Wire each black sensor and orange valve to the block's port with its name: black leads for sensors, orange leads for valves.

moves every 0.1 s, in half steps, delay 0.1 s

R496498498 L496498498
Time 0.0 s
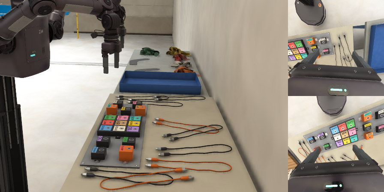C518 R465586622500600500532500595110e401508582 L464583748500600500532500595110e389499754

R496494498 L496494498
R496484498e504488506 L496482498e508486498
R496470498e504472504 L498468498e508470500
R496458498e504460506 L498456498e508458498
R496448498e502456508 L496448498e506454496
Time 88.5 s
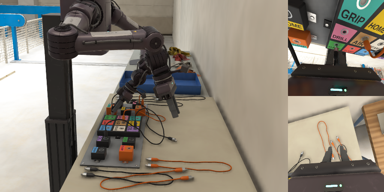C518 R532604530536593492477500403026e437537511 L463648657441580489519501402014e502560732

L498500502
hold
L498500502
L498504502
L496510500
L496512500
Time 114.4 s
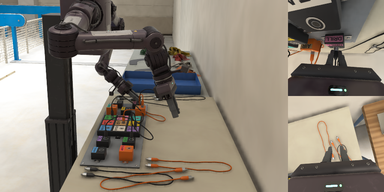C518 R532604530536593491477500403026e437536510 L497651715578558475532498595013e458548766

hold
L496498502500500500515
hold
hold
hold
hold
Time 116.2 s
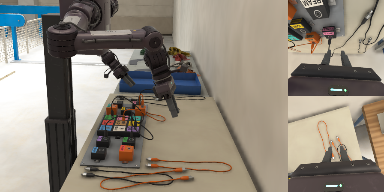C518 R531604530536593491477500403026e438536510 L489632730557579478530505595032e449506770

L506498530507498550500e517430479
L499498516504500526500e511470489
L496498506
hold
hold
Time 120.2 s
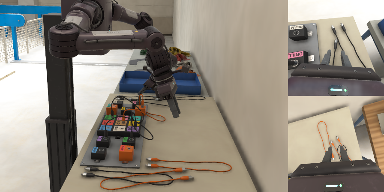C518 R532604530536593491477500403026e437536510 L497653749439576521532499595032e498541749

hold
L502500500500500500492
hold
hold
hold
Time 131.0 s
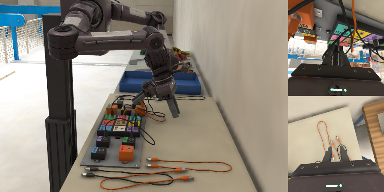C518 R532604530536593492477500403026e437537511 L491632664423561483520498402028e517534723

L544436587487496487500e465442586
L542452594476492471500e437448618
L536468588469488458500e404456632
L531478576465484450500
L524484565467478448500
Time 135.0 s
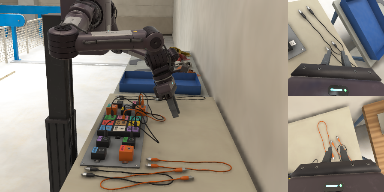C518 R532604530536593491477500403026e437537511 L532632755469583547558477578032e463580742

L515546547473452522500e569534416
L517560545477464515500e583502443
L519568541485476509500e584482465
L514566531492486502500
L509558517
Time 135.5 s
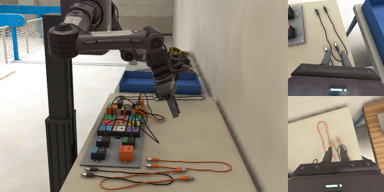C518 R532604530536593491477500403026e437537511 L535650766445582517532502595032e482581727

L505532512
hold
hold
hold
hold
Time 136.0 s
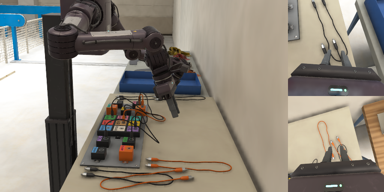C518 R532604530536593491477500403026e437537511 L536654767447583518532500595032e485580726

hold
hold
L500496500
hold
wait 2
L474510508
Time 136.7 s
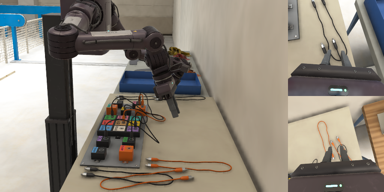C518 R532604530536593491477500403026e437537511 L536654767447583518532500595032e485580726

L453520513
L453530513
L467536510
L480536505
L492528500
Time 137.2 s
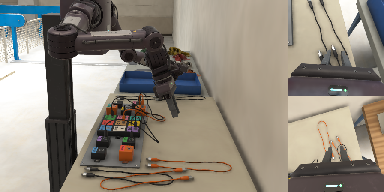C518 R531604530536593491477500403026e437537511 L527663770447583518532500595032e479583727

L498514500
L498504500
hold
L496498500500500498468
hold
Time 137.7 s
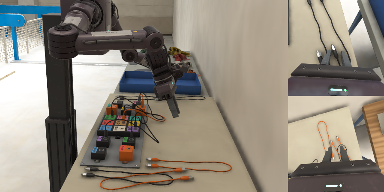C518 R532604530536593491477500403026e437537511 L527664770447583518532500595032e480583726

hold
hold
hold
hold
hold
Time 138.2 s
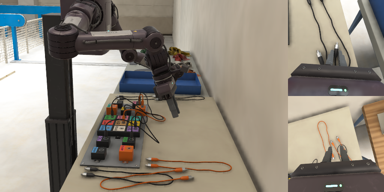C518 R532604530536593491477500403026e437537511 L527664770447583518532500595014e479583726

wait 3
L496498498
hold
L496500500
hold
hold
L496472498
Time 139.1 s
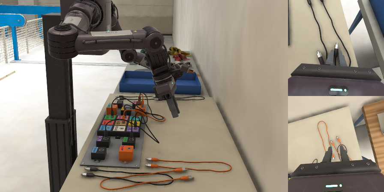C518 R532604530536593491477500403026e437537511 L527664769447583518532500595014e479583726

L492442497502502500500
L479430487506506498500
L466428472508512494500
L458434467513522487500
L456446465519536481500e384498535
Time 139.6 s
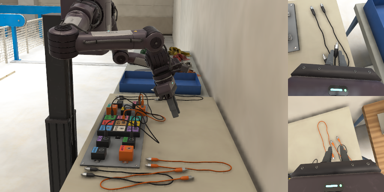C518 R532604530536593491477500403026e437537511 L522648765453584526539493592014e458588730

L456458463523544477500
L454464463520552475500
L453468461516560473500
L453472461510564473500
L455476461503566478500
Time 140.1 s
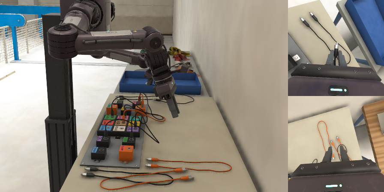C518 R532604530536593491477500403026e437537511 L510637755494584555571465561014e424574745

L457478459495566480500
L462480462491564483500e359456421
L468484472489552489500e371490364
L473486480488540495500e411504353
L475490482486536497500e449504381
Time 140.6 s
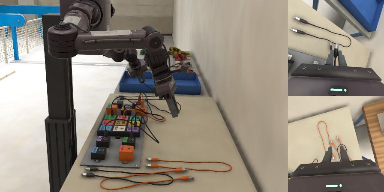C518 R531604530536593491477500403026e437536510 L500632745535585540588455518014e392565722

L475496482484536499500
L475498482480534501500
L473498482476534503500
L471498480474534506500e510498535
L468496472467540512500e522496567
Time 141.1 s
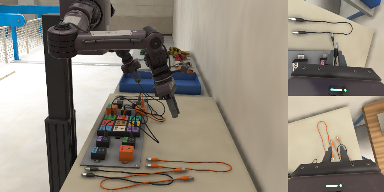C518 R531604530536593491477500403026e438536510 L494630740544589512590456496014e388564716

L462494466457546519500
L460496466449544525500e550466627
L460498466448540531500e563442642
L460500466448534537500e581428641
L458504467448528541500e600428626
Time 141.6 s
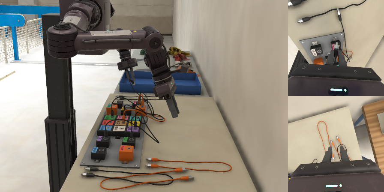C518 R531604530536593492477500403026e437536510 L484629730519589460592470477014e402552748

L458508465449522545500e619440605
L458510463451516547500e629454582
L464516468462510538500e612466553
L470522474476504528500e590478532
L472526476481502521500e579484521
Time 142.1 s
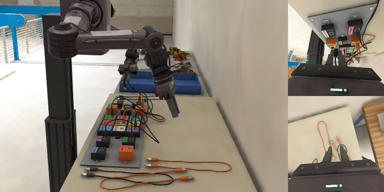C518 R532604530536593491477500403026e437536510 L474632721479564426595496470014e432541768

L473530480487502517500
L479538489495502508500
L488542493
L492532495500500500500e514522495
L496520498e512512497
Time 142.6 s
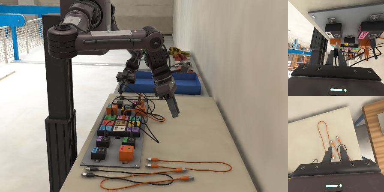C518 R532604530536593491477500403026e437536511 L469642717472555421595503469014e442544768

L498514500e508508498
L498510498e510506499
Le504502500
hold
hold
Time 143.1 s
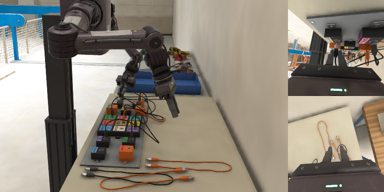C518 R532604530536593491477500403026e437536511 L469645717472555422595503469014e444545768

hold
L496502498496500500500
L494504498494500498500
L496504498
L496504500
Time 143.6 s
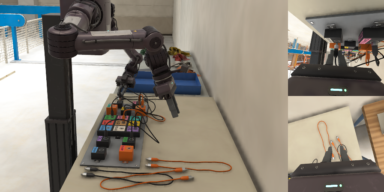C518 R532604530536593491477500403026e437536510 L468646717473553420595502469014e444547767

L498508500498500502500
L498510500e512516495
L498512500496500500500e516514495
L498514502496500500500e516518493
L498516500e514520495
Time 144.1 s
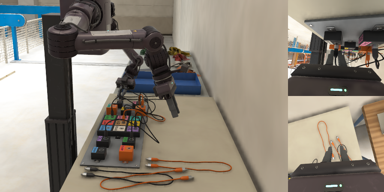C518 R532604530536593491477500403026e437536511 L468648717472550418595502469014e447550766

L496518498500500500500e510514495
L496522496e508512496
L496522498e508512496
L496518498
hold
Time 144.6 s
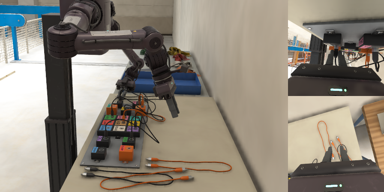C518 R531604530536593492477500403026e437536511 L468650717472548417595502469014e449552765

L496506500510500497500
L496496502514500497500
L496494502510500497500
hold
hold
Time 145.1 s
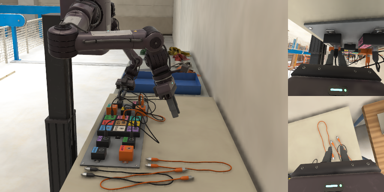C518 R532604530536593491477500403026e437536510 L468650717473554420595502469014e447548767

hold
L498494502500502500515
hold
hold
hold
hold
